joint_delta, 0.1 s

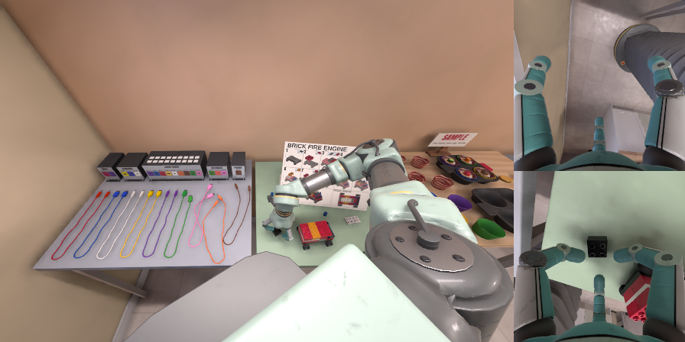R joints 64 60 -108 121 -146 75 -7, 329 -294 38, 0 0 -100, -53 -85 0, 45, tips 0 -31 133, 27 15 133, -26 15 133. L joints 129 86 -94 131 -127 150 -88, 270 408 429, 0 0 -100, 25 -97 0, 142, tips 0 82 147, 71 -41 147, -71 -41 147. Torso joints 466. Base. Head -31 45. Camera 94 -41 724, 60 -36 -71, -51 -86 0

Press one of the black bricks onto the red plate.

R493498501490503488496500t500500500i500500500m500500500 L499500500499500499500500 B500500500
